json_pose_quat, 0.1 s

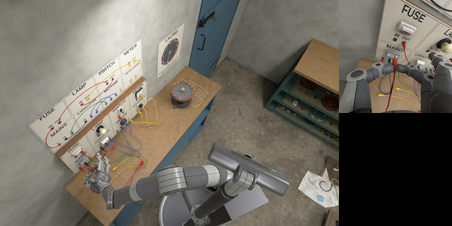R 382 614 1103, 83 31 -46, 48 -82 32, 5, tips 0 -16 158, 30 94 176, 0 12 161, -30 94 176. Base. Camera -119 443 2381, 47 -26 -85, -38 -92 7
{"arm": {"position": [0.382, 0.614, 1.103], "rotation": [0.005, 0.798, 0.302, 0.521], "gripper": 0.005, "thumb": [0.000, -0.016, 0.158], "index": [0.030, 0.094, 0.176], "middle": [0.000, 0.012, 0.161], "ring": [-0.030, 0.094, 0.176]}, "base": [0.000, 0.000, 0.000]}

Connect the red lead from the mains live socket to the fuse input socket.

{"arm": {"position": [0.417, 0.631, 1.094], "rotation": [0.013, 0.800, 0.303, 0.517], "gripper": 0.000, "thumb": [0.000, -0.002, 0.149], "middle": [0.000, -0.009, 0.148], "ring": [-0.030, 0.094, 0.177]}}
